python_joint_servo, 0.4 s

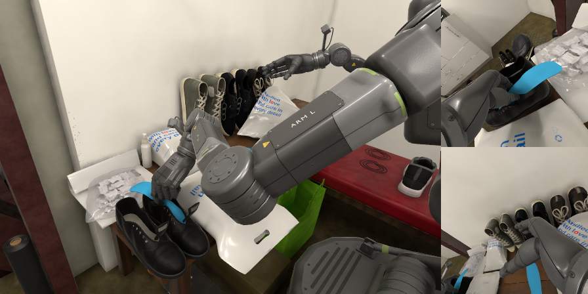R joints 33 44 -15 120 -131 46 -104, 570 -159 331, 27 85 -45, 95 -30 0, 96, tips 15 -12 123, 21 106 124, 4 106 125, -13 107 122, -28 104 102. L joints 52 38 -51 87 18 -106 122, 534 359 75, 3 0 -100, 0 -100 0, 0, tips 16 -51 124, 15 -68 125, 6 -46 63, -10 -43 56, -22 -42 51. Torso joints 108. Camera 55 689 558, 58 -65 -49, -73 -69 5
right.servo_j([0.569, 0.765, -0.270, 2.103, -2.286, 0.807, -1.809])
right.gripper.move(0.096)
right.move_thumb(0.015, -0.012, 0.123)
right.move_index(0.021, 0.106, 0.124)
right.move_middle(0.004, 0.106, 0.125)
right.move_ring(-0.013, 0.107, 0.122)
right.move_little(-0.028, 0.104, 0.102)
left.servo_j([0.902, 0.666, -0.882, 1.512, 0.312, -1.841, 2.129])
left.gripper.move(0.000)
left.move_thumb(0.016, -0.051, 0.124)
left.move_index(0.015, -0.068, 0.125)
left.move_middle(0.006, -0.046, 0.063)
left.move_ring(-0.010, -0.043, 0.056)
left.move_little(-0.022, -0.042, 0.051)
torso.move(0.108)

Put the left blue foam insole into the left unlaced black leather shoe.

left.servo_j([0.914, 0.666, -0.881, 1.495, 0.322, -1.850, 2.106])
left.gripper.move(0.001)
left.move_thumb(0.015, -0.048, 0.123)
left.move_index(0.016, -0.059, 0.124)
left.move_middle(0.006, -0.044, 0.067)
left.move_ring(-0.010, -0.041, 0.060)
left.move_little(-0.021, -0.041, 0.054)
